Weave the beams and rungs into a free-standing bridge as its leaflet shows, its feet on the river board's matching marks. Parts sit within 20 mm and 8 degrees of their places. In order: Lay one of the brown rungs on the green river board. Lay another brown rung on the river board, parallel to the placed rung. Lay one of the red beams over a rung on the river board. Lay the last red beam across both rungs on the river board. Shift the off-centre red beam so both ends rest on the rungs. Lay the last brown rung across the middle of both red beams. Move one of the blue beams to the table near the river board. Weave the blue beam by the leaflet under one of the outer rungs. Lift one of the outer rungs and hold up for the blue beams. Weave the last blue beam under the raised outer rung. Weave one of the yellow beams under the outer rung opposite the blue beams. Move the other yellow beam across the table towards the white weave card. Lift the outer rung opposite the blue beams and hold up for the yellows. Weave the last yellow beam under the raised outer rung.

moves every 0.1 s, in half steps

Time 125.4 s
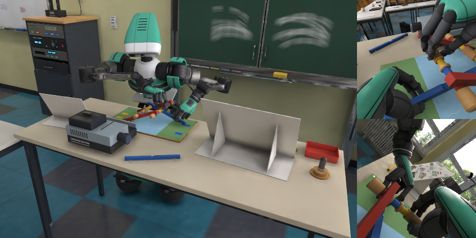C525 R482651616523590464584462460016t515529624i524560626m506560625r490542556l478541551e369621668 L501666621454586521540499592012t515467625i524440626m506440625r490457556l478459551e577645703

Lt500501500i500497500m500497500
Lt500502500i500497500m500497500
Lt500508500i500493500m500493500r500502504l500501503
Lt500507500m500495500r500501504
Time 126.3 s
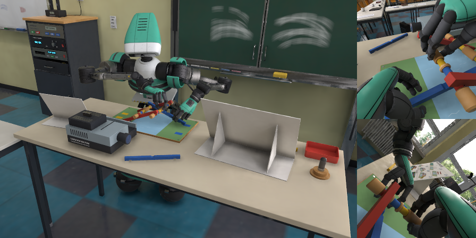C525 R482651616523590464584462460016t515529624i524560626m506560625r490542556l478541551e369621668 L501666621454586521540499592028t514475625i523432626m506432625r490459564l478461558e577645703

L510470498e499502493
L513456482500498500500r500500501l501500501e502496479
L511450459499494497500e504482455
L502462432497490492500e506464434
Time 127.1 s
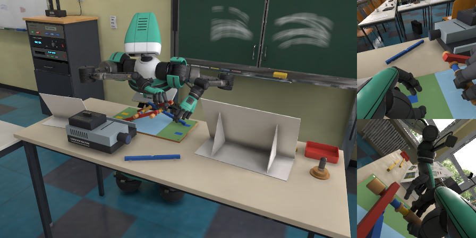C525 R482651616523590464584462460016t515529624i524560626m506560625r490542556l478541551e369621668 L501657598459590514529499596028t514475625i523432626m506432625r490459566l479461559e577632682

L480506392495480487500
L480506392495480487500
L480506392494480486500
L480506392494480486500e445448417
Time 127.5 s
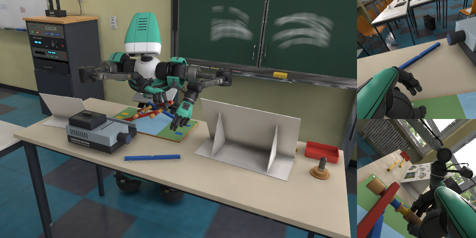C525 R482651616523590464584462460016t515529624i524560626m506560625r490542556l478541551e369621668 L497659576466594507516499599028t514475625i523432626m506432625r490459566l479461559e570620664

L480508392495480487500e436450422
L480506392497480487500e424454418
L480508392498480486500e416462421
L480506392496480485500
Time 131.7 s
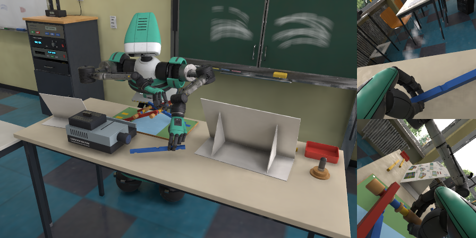C525 R482651616524590464584462460016t515529624i524560626m506560625r490542556l478541551e369621668 L497663539486599499490500599009t514465625i524442626m506441625r490459559l479461554e542609639

L556466595506520479500
L544474604506526479500r499499498l500499498
L534472608504528478500
L529468604501528476500
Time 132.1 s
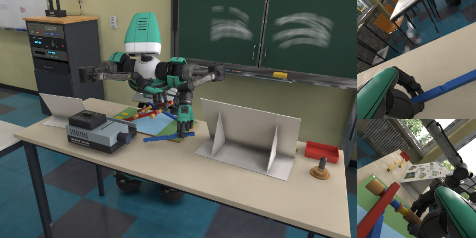C525 R482651616524590464584462460016t515529624i524560626m506560625r490542556l478541551e369621668 L507657559501600502505498600009t514465625i524442626m506441625r490458556l478459552e559610652

L528464592496528476500
Rt503522493i498490497 L534466579494528477500t504478492r500499499l500499499
L542468568495530484500
L548468557499534497500
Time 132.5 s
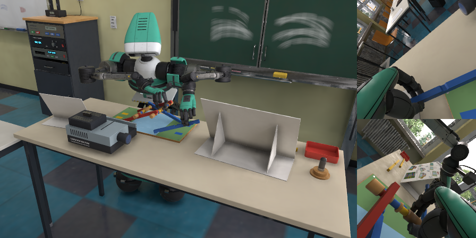C525 R482651616524590464584462460016t515529624i524560626m506560625r490542556l478541551e369621668 L514650575515599495524501597009t514465625i524442626m506441624r490457556l478458551e569616664

L549468542504534506500
L541464525505528509500
L526470511504518506500
L512484504
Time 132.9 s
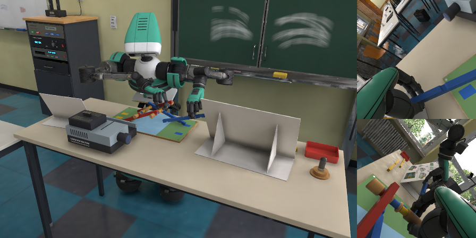C525 R482651616524590464584462460016t515529624i524560626m506560625r490542556l478541551e369621668 L522644581510599494542501591009t514465625i524442626m506441624r490457555l478458551e573623671

hold
L500498500502500501500
hold
hold
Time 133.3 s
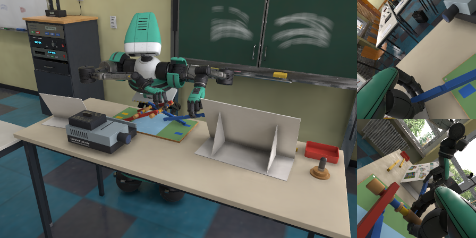C525 R482651616523590464584462460016t515529624i524560626m506560625r490542556l478541551e369621668 L522643581509599495543500590009t514465625i524442626m506441624r490457555l478458551e573622671

L491498505502496505500
L483500507504492511500
L475512510505492518500
L473528514507496521500
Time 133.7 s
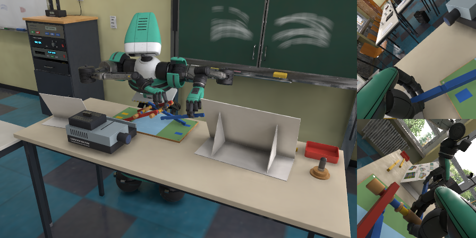C525 R482651616524590464584462460016t515529624i524560626m506560625r490542556l478541551e369621668 L519644582503600498539501592009t514465625i524442626m506441624r490457555l478458551e574623671

L472540515510498525500
L471542514512500526500
L471544513512500526500
L473542514511500523500
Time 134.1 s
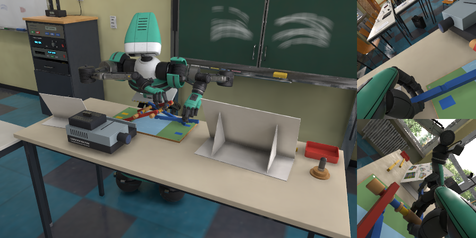C525 R482651616523590464584462460016t515529624i524560626m506560625r490542556l478541551e369621668 L513652585486599505539501592009t514465625i524442626m506441624r490457555l478458551e574625674

L472538515511498523500
L470532516511500523500
L468526515509500522500
L468520515509500522500
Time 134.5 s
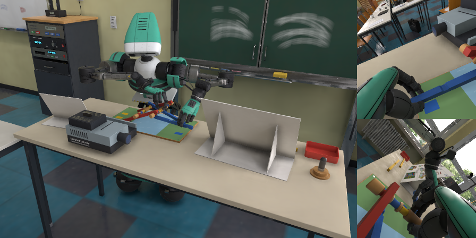C525 R482651616523590464584462460016t515529624i524560626m506560625r490542556l478541551e369621668 L506659588471595512538500592009t514465625i524442626m506441624r490457555l478458551e575627675

L468518515510500521500
L468518515510500521500
L467518517509500522500
L467518517509500522500
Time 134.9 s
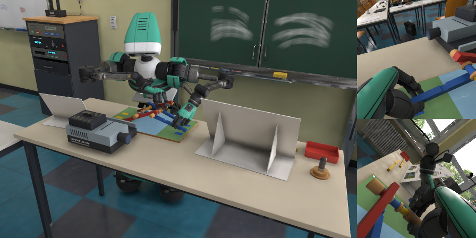C525 R482651616523590464584462460016t515529624i524560626m506560625r490542556l478541551e369621668 L499663591457588519538499592009t514465625i524442626m506441624r490457555l478458551e575628676

L463510520509500518500
L459504520507500512500
L459498520505500509500
L465498516501500507500
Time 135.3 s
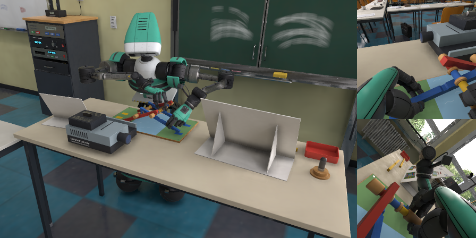C525 R482651616523590464584462460016t515529624i524560626m506560625r490542556l478541551e369621668 L491664595449583523539498592009t514465625i524442626m506441624r490457555l478458551e575628675

L479498512
hold
hold
L500498500
hold
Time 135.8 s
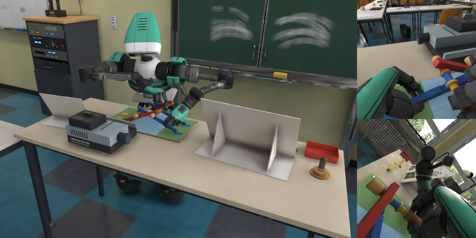C525 R482651616523590464584462460016t515529624i524560626m506560625r490542556l478541551e369621668 L488664596447582523539499592009t514465625i524442626m506441624r490457555l478458551e575628675

hold
L500498500499500497500
hold
L499500502498500495500
L499504502498500495500
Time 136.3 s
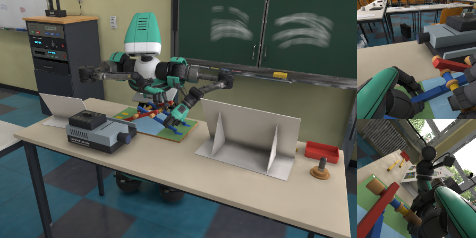C525 R482651616523590464584462460016t515529624i524560626m506560625r490542556l478541551e369621668 L488664596449583522538499592009t514465625i524442626m506441624r490457555l478458551e575628675

L498508504
L496510503
hold
hold
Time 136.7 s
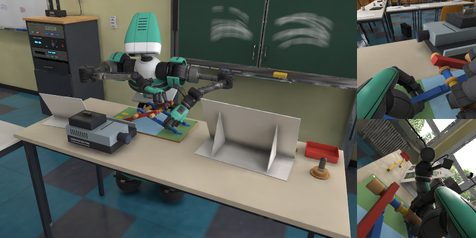C525 R482651616523590464584462460016t515529624i524560626m506560625r490542556l478541551e369621668 L488666597450584522538499592009t514465625i524442626m506441624r490457555l478458551e575628675

hold
Lt503484495i498510497m500506498
Lt501494498i499503499m500502499
Lt500501500i500499500m500499500
Lt500501500i500499500m500499500
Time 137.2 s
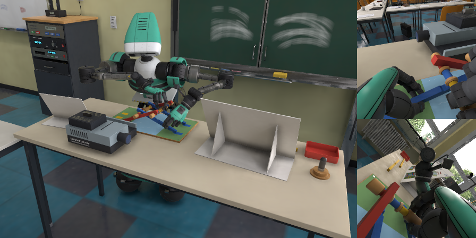C525 R482651616523590464584462460016t515529624i524560626m506560625r490542556l478541551e369621668 L488666597450584522538499592011t514467625i524441626m506440625r490457555l478458551e575628675

Lt500501500i500498500m500498500
Lt500502500i500498500m500498500
Lt500505500i500494500m500494500r500501502l500501501
Lt501507499i500491499m500492500l501503503
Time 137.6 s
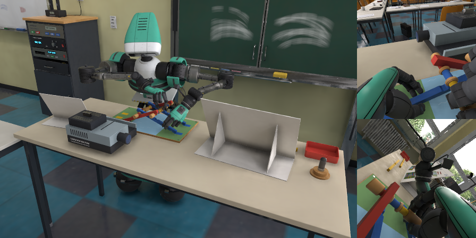C525 R482651616523590464584462460016t515529624i524560626m506560625r490542556l478541551e369621668 L488666597450584522538499592020t514471625i524436626m506435625r490458556l478459551e575628675

Li500493499m500495500r500500505l500501504
Lr500501504l501501503
L500498500t500501500r500501506l501500505
L505486498r500501505
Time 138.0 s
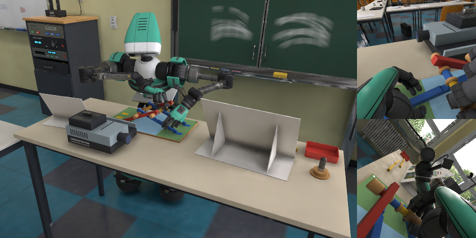C525 R482651616523590464584462460016t515529624i524560626m506560625r490542556l478541551e369621668 L488666597450584522538499592029t515475624i524431625m506432625r490459563l479461557e575628675

L511472496i500501500r500501504l500500504
L521454493r500500502l500500502
L532446489r500500501
L551458483
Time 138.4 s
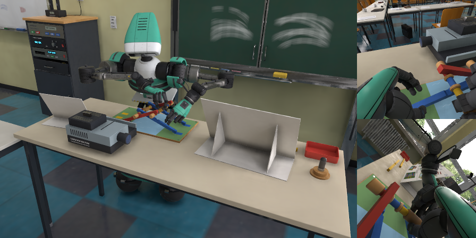C525 R482651616524590464584462460016t515529624i524560626m506560625r490542556l478541551e369621668 L493657595450584522538499592028t515475624i524432625m506432625r490460566l478461559e575628676

L563482480
L558498482
Rt501522493 L540500486e499512506
L521500495
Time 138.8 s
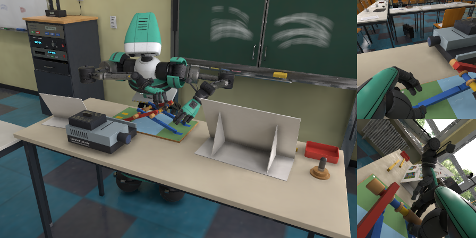C525 R482651616523590464584462460016t515529624i524560626m506560625r490542556l478541551e369621668 L503656591450584522539499592028t515475624i524432625m506432625r490460566l478461560e576629677

hold
hold
hold
hold
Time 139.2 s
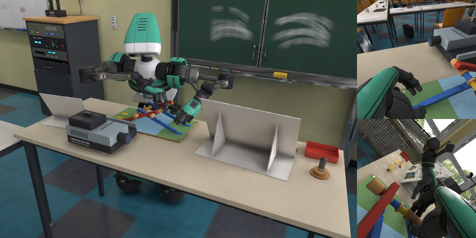C525 R482651616523590464584462460016t515529624i524560626m506560625r490542556l478541551e369622668 L504656591450584522539499592028t515475624i524432625m506432625r490460566l478461560e576630678

R504508500504498506500
R508516497505498512500
R512522495506498514500
R512524495506498514500
